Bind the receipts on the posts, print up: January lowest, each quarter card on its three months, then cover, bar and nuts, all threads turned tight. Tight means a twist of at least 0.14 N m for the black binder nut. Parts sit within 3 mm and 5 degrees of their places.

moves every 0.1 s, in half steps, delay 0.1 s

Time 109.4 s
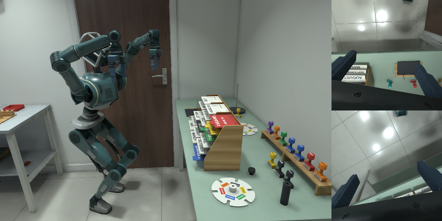C520 R437553535499600500524500597110e368525523 L483553611499600500524500597110e438520667

hold
R500494500 L500494500
R500482500e500482500 L500480500e500482500
R500464500e500464500 L500464500e500464500
R500452500e501454502 L500454500e500456500
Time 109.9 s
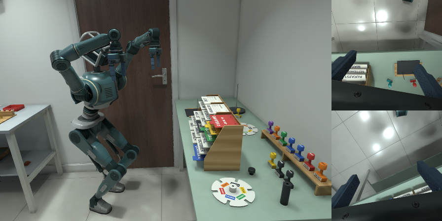C520 R437549535499600500524500597110e368521523 L483549611499600500524500597110e438516667

R500450500e502454504 L500450500e500460496
R500454500e501458502 L500454500e501460497
R500464500e499462498 L500464500e501458502
R500478500e497468495 L500478500e499460507
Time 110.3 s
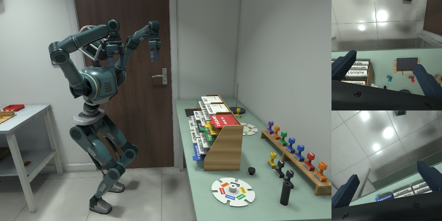C520 R437540535499600500524500597110e368514524 L483540611499600500524500597110e438510666

hold
hold
hold
hold
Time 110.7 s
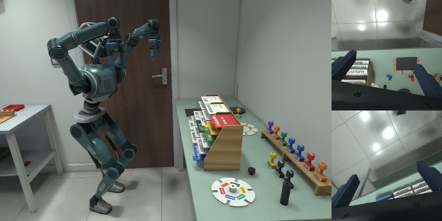C520 R437538535499600500524500597110e368510523 L483538611499600500524500597110e438505667

hold
hold
B500498500
B501495500
B502492499
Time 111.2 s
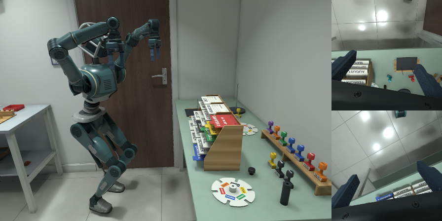C520 R437538535499600500524500597110e368510523 L483538610499600500524500597110e438505667

B502490499
B502487499
B503485499
B504482498
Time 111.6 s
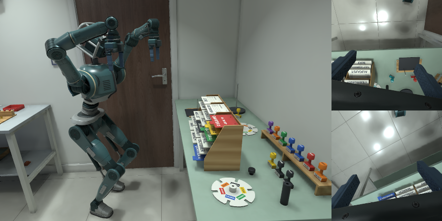C520 R436538530499600500524500597110e367510519 L482538605499600500524500597110e438505662

B504480498
B504477498
B505475498
B506473497
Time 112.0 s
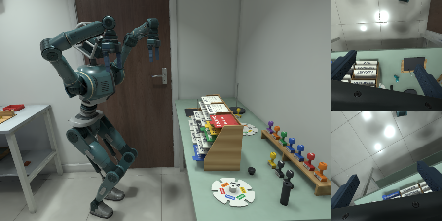C520 R435538518499600500525500597110e366510507 L482538594499600500525500597110e437505650

B506472497
B506470497
B506468497
B506466497
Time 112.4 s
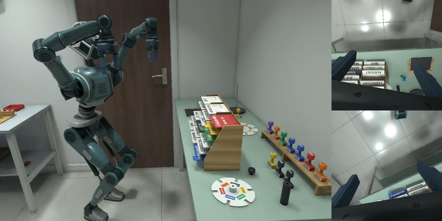C520 R434538505499600500526500597110e364510494 L481538579499600500526500597110e437505636

B507465497
B507463497
B508462496
B508462496
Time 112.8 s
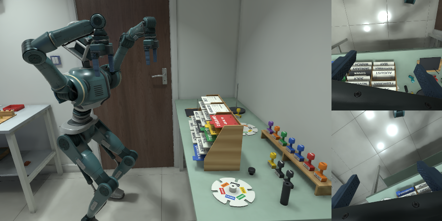C520 R432538490499600500526500596110e362510482 L479538565499600500527500596110e436505624

B508461496
B507460497
B507460496
B508460496
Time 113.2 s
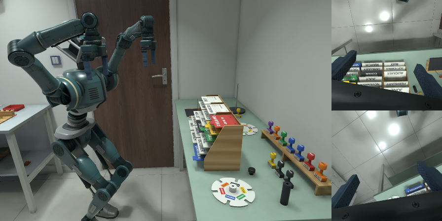C520 R429538472499600500528500596110e360510465 L478538546499600500528500596110e435505606

B508460496
B508460497
B508460496
B508460496
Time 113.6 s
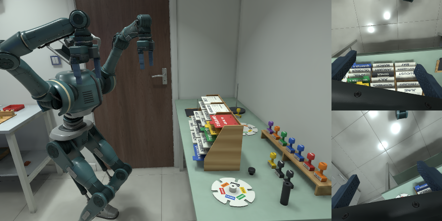C520 R426538454499600500529500596110e357510448 L476538527499600500529500596110e434505588

B508461496
B507462497
B507464497
B507465497
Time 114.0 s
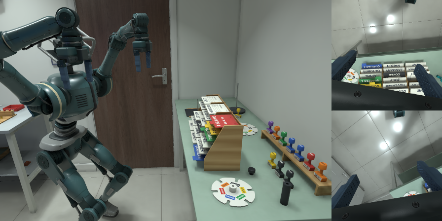C520 R424538436499600500530500595110e354510430 L474538509499600500530500595110e432505570

B507466497
B506467497
B506469497
B506471497
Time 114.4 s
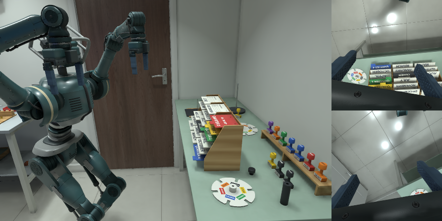C520 R421538421499600500531500595110e351510415 L472538493499600500531500595110e431505554

B506473497
B505475497
B504477498
B504479498
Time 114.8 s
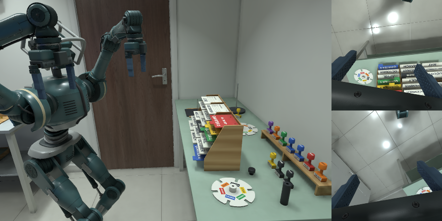C520 R419538408499600500531500595110e349510403 L470538480499600500532500595110e430505541

B504481498
B503484499
B503486499
B502489499
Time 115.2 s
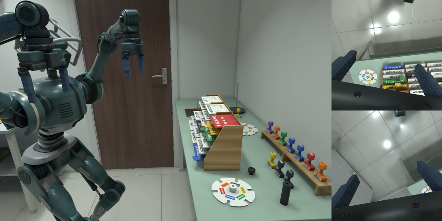C520 R417538400499600500532500595110e347510394 L469538471499600500532500595110e429505531

B502492499
B501495500
B501497500
hold
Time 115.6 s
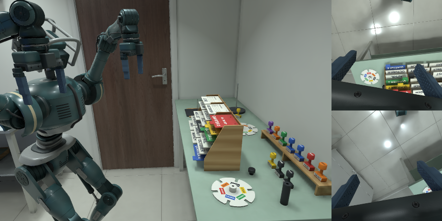C520 R417538397499600500532500595110e346510391 L469538469499600500532500595110e429505529

hold
hold
hold
L502502499498498501500
L508510498496494502500
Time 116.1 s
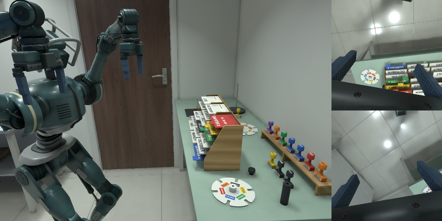C520 R417538397499600500532500595110e346510391 L469538469499600500532500595110e429505528

L519520497492490502500
L527530495486484503500
L533538494482476505500
L539548493480468508500e539518536
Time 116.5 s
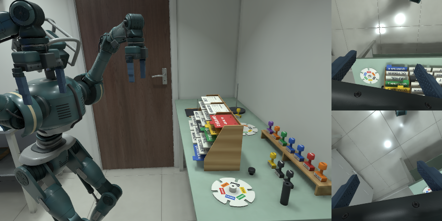C520 R417538397499600500532500595110e346510391 L473543468497600492522508597110e431506531

L545558490474464511500e547526543
L546564489472458515500e547530552
L547570491469452518500e547534557
L546574492465446523500e547538564
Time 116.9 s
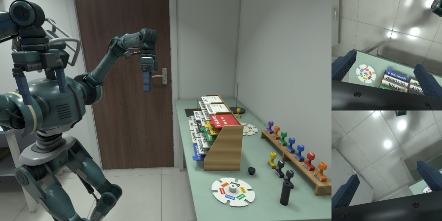C520 R417538397499600500532500595110e346510391 L482556465493596473492527596110e440511539

L544576493462440527500e546546571
L540574495460436532500e543554574
L536572499460434536500e538560577
L532568506459432542500e533564580
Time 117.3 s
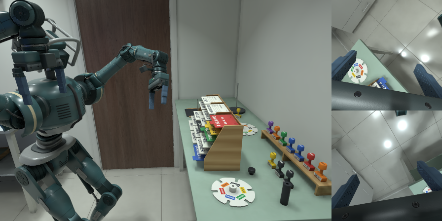C520 R417538397499600500532500595110e346510391 L491572464492583444444543571110e451520554

L531562511457430547500e525568584
L527556517456428550500e516570584
L525550526455428553500e507570582
L521542536453430553500e498572582
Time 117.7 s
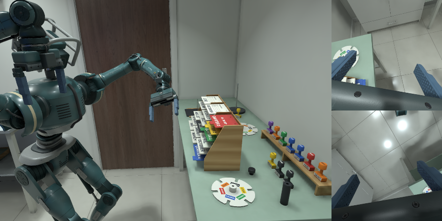C520 R417538397499600500532500595110e346510391 L498587468505557418404524511110e457539575

L519534546453432553500e488568581
L518528552453436553500e481562573
L516524557454440551500
L512520562454444546500
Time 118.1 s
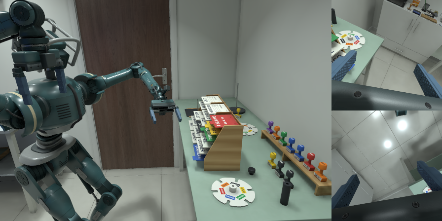C520 R417538397499600500532500595110e346510391 L502594478529535411410480462110e453552592

L507516566457448543500e467546558
L505512567459452539500e464538552
L503508562461458534500e468534542
L501508558466464526500e470528534
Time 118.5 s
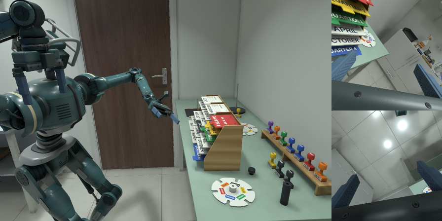C520 R417538397499600500532500595110e347510391 L503596491550522417435446446110e448559601

L499506550473470521500
L499506541478476518500
L499504532482482514500
L499502521488488508500
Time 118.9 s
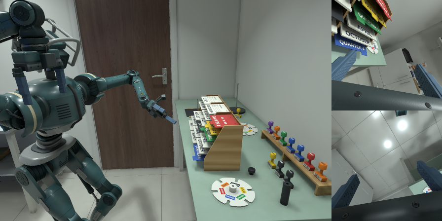C520 R417538397499600500532500595110e347510391 L503598501564516425457427447110e442564608

L498500510
hold
L500500500
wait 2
L502502499498498501500
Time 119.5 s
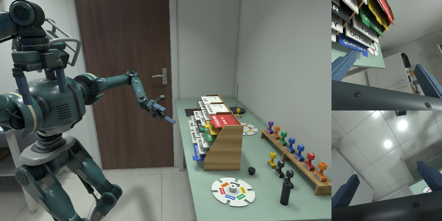C520 R417538397499600500532500595110e347510391 L503598503567516427461424448110e440565610

L512508501496494505500
L527518504491486509500e519494484
L543528509485474515500e529496474
L556538516479464520500e537502463
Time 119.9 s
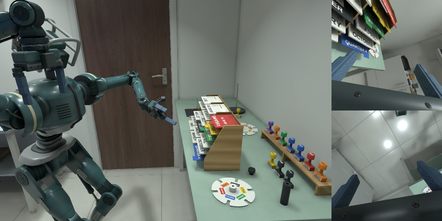C520 R417538397499600500532500595110e346510391 L505600504570516430467421449110e442565608

L561550522473458521500e543504453
L563554526467452519500e547508444
L558554529464448514500e548514437
L548548531463448508500e545516434
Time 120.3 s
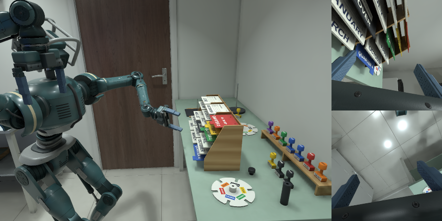C520 R417538397499600500532500595110e346510391 L518610508586516451494409459110e451566598

L536540531464452501500e541514431
L525532527466456495500e533518438
L516522523470462491500e528516441
L507514519474470489500e521516449
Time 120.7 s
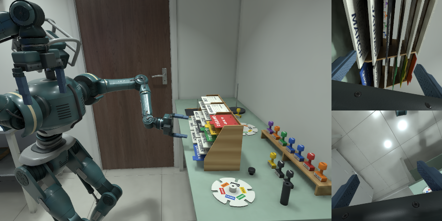C520 R417538397499600500532500595110e347510391 L527619514598509481506401485110e459570584

L502508512481480490500e513514464
L499504507490488494500e507508478
hold
hold
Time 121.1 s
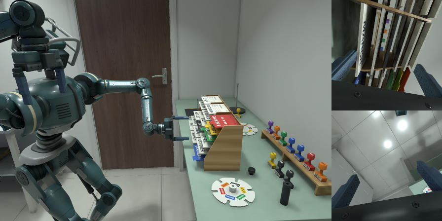C520 R417538397499600500532500595110e346510391 L528621517600500497500400500110e462572576

L500500500500500500500
hold
L500500500500500500460
L499506503500500500460
L496514505500500500460e497516506
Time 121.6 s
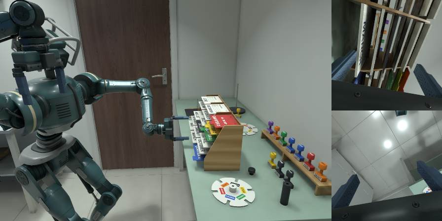C520 R417538397499600500532500595110e346509391 L528621517600500497500400500106e462572575

L493518508500500500460e495520512
L491520509500502500460e493522513
L493520508500502500460e494520510
L495516507500500500460e493522508
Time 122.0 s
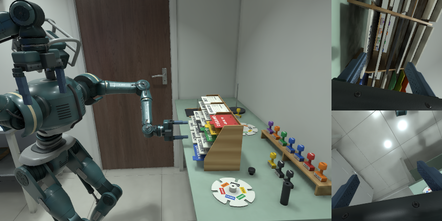C520 R417538397499600500532500595110e347510391 L526624518600500497500400500070e461576577

L496510505500500500460e496516505
L499502503499500498466
hold
L500500500500500500500
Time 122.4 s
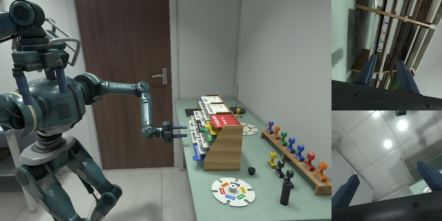C520 R417538397499600500532500595110e346510391 L526626519600500497500400500034e460579579

hold
hold
hold
L502500499
L515500499
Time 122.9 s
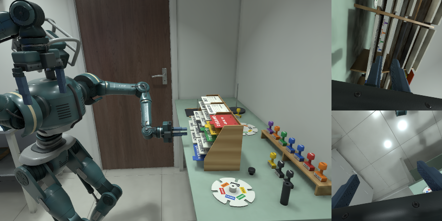C520 R417538397499600500532500595110e346510391 L526626519600500497500400500018e460579579

L531500500e499508498
L543500500e500508496
L550500501e503502489
L546498498e506498486
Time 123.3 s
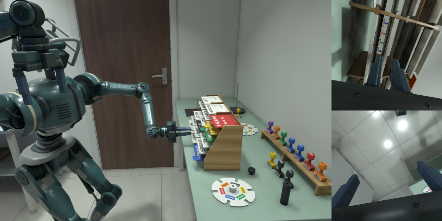C520 R417538397499600500532500595110e346510391 L533626519600499497500400500018e460580578

L538498500e506498486
L522500500
hold
hold
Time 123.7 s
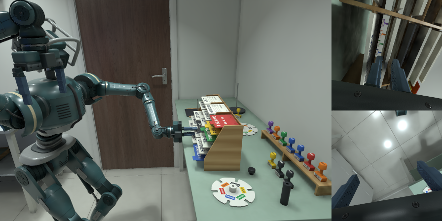C520 R417538397499600500532500595110e346510391 L540626519600500497500400500018e461580575

L498500501500500500482
hold
hold
hold
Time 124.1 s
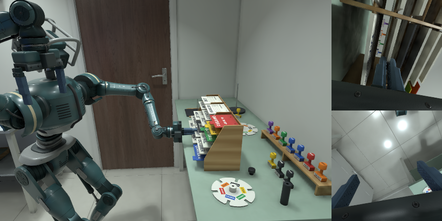C520 R417538397499600500532500595110e346510391 L539626519600500497500400500005e461580575

hold
hold
L486496498
L468494499
L439494500
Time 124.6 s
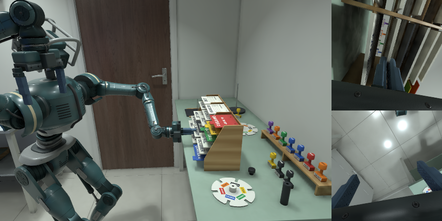C520 R417538397499600500532500595110e346510391 L537626519600500497500400500004e461580576

L414494500
L398496503e490502523
L399494510e490500523
L417492532500500500500e479500542
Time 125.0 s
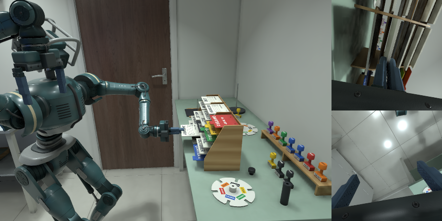C520 R417538397499600500532500595110e346510391 L516625520600500497500400500004e459580582

L440490558e463504567
L469488584501498502500
L493486600
L503484606499498503500e424480593
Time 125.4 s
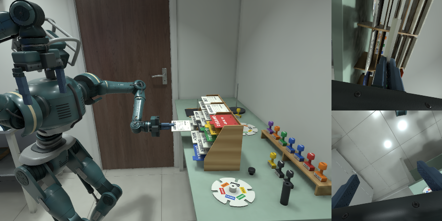C520 R417538397499600500532500595110e346510391 L508622534600501498501400500004e452579594

L506482607
L507484609501500502500
L509484608501500502500
L511486607
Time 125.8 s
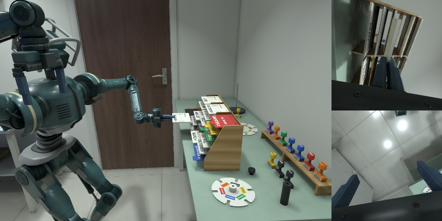C520 R417538397499600500532500595110e346510391 L510619557600503498503400500004e436574613

L512488606501498502500
L515490607501498502500
L519490605499498503500
L521492606499498503500
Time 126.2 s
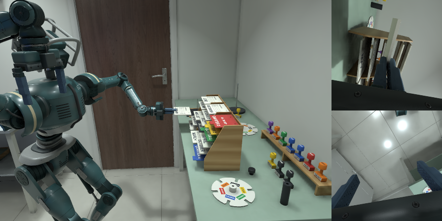C520 R417538397499600500532500595110e346510391 L514616580600505499505400500004e418570624

L524494607
L528496605501498502500e465498507
L529496604500498504500
L533496602
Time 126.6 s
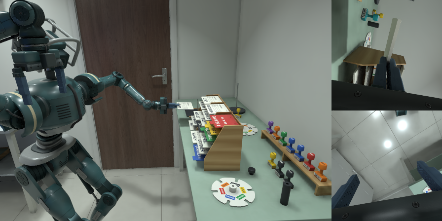C520 R417538397499600500532500595110e347510391 L520615602600507500507400500004e409569627

L535498601
L536502601501498502500
L536502601500498504500
L536500603
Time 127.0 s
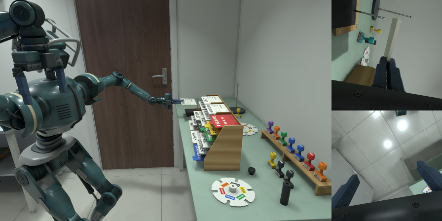C520 R417538397499600500532500595110e347510391 L528615624600509500509400500004e410569627

L536502601499498503500
L535504590
L533504573e561510475
L528508544
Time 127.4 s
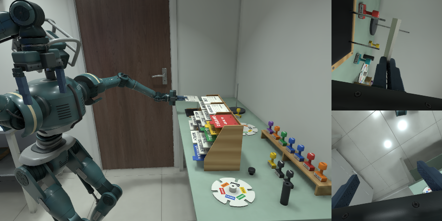C520 R417538397499600500532500595110e347510391 L536616645599511501511401500004e419571623

L525508518500500500500
L513510504
hold
L500500500
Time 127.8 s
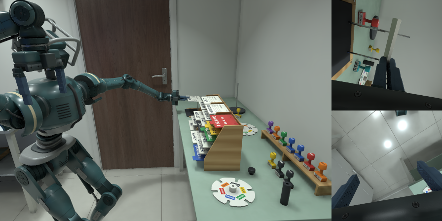C520 R417538397499600500532500595110e346510391 L540617649599511501511401500004e428573618

L500500500
hold
hold
L496502500
L493506499
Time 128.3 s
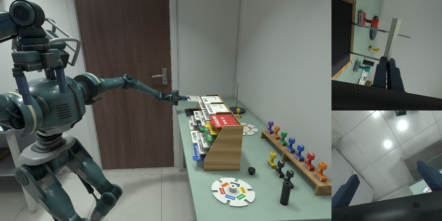C520 R417538397499600500532500595110e346510391 L540617649599511501511401500004e428573618

L493508499
L495508498
L496508500
L498508501
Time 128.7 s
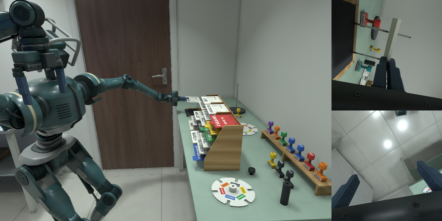C520 R417538397499600500532500595110e346510391 L539619648599511501511401500004e428573619

L500510500
L500510500
hold
hold
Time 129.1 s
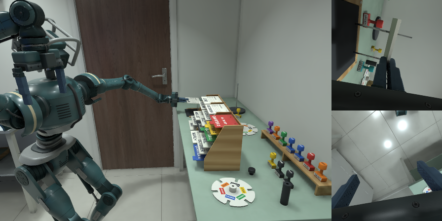C520 R417538397499600500532500595110e346510391 L539621649599511501511401500004e429574618

hold
L502516499
L502532499
L502548499
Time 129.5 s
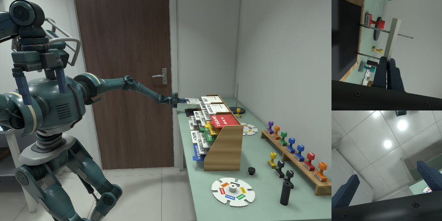C520 R417538397499600500532500595110e346510391 L539623649599511501511401500004e429575618

L500554500
L500550500500498500500
L500538500498498501540
L500522500498500501540
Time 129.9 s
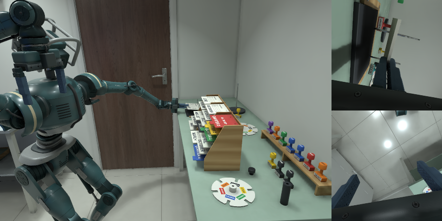C520 R417538397499600500532500595110e346510391 L539634648599511501511401500004e435583612

L500508500500500500540
L500500500500500500535
hold
hold
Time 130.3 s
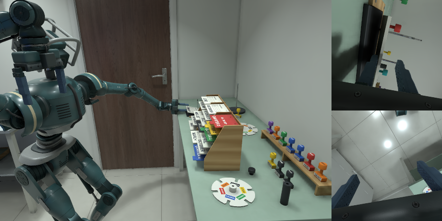C520 R417538397499600500532500595110e346510391 L539636648599511501511401501039e436586611

hold
hold
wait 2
L487498500
L470496498
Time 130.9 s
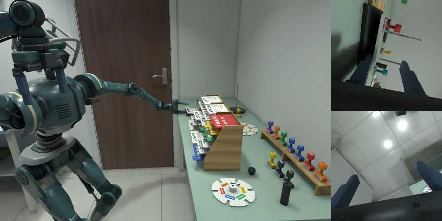C520 R417538397499600500532500595110e346510391 L539636648599511501511401501051e436586611

L454490490
L451486476502500499466
L470478450501500497500
L493470425501502497500
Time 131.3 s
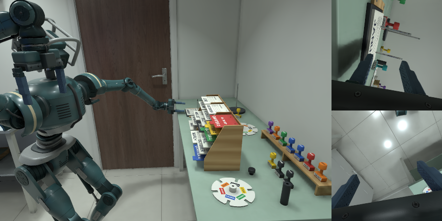C520 R417538397499600500532500595110e346510391 L530634646599511502511401500048e427577619

L508466408501504497500
L513464403500502496500
L515464400500502496500
L515464400
